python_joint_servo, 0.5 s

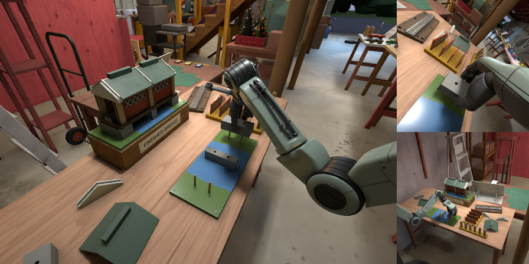R joints 38 23 100 -36 -105 54, 455 -432 107, 0 0 -100, -30 -95 0, 44, tips 19 24 148, 31 87 150, 8 87 150, -14 51 67. Torso joints 648. Base. Camera 476 200 508, 17 -79 -59, -97 -22 2
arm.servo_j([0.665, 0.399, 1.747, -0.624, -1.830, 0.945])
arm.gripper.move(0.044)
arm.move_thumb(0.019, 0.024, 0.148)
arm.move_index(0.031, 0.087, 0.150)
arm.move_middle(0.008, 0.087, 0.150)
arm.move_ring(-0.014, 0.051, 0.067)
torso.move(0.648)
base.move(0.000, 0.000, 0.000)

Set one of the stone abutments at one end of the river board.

arm.servo_j([0.667, 0.385, 1.742, -0.610, -1.812, 0.964])
arm.gripper.move(0.029)
arm.move_thumb(0.022, 0.054, 0.141)
arm.move_index(0.030, 0.072, 0.147)
arm.move_middle(0.007, 0.073, 0.145)
